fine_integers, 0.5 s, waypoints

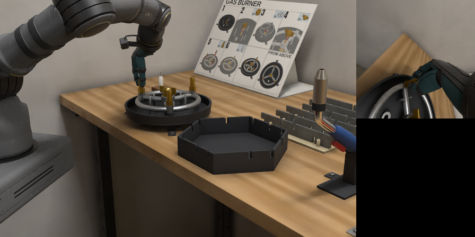R 443 -154 943, -1 -1 -100, 77 64 -1, 4, tips 12 32 104, 18 50 105, 3 47 105. Base. Camera -659 -649 1255, 89 32 -33, 33 -94 -2
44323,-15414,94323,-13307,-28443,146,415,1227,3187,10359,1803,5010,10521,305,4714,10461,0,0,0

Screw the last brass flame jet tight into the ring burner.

44168,-15173,94217,-25502,-18198,88,0,1432,4321,9963,1687,3993,10123,338,4182,10278,-9,1,-2
